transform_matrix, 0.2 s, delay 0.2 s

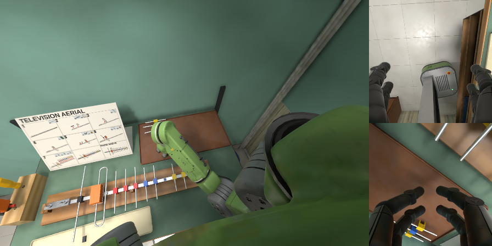R 419 -89 80, 21 -5 -98, -40 90 -14, 18, tips 18 -17 147, 18 17 147, -18 17 147, -18 -17 147. L 19 541 134, 0 0 -100, 96 -28 0, 126, tips 18 74 147, 18 -74 147, -18 -74 147, -18 74 147. Base. Head -25 55. Camera 96 -29 762, 52 -24 -82, -42 -91 0
right matrix: -0.890 -0.403 0.213 0.419 -0.422 0.905 -0.052 -0.089 -0.172 -0.136 -0.976 0.080; gripper: 0.018; thumb: 0.018 -0.017 0.147; index: 0.018 0.017 0.147; middle: -0.018 0.017 0.147; ring: -0.018 -0.017 0.147
left matrix: 0.281 0.960 0.000 0.019 0.960 -0.281 0.003 0.541 0.003 -0.001 -1.000 0.134; gripper: 0.126; thumb: 0.018 0.074 0.147; index: 0.018 -0.074 0.147; middle: -0.018 -0.074 0.147; ring: -0.018 0.074 0.147
base: 0.000 0.000 0.000
head: -0.436 0.961

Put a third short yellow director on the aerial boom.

right matrix: -0.578 -0.789 0.209 0.523 -0.812 0.581 -0.056 -0.072 -0.077 -0.202 -0.976 0.071; gripper: 0.016; index: 0.018 0.016 0.147
